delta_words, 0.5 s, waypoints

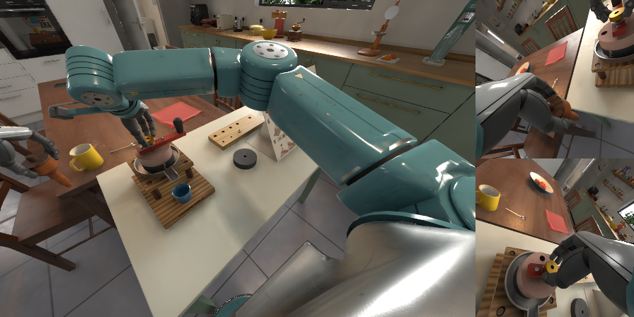R -265 288 367, -1 100 -1, -20 0 98, 31, tips 16 23 124, 21 70 125, 4 70 125. L -502 300 277, 0 100 0, 2 0 -100, 46, tips 16 -14 124, 21 -74 125, 4 -75 125. Base. Camera 493, 0 71 70, 100 0 0

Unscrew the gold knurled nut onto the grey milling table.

R right 1 away 1 cw 38 close 20t500509499i500494499m500499500 L right 0 close 15t502472494i499517496m500510497
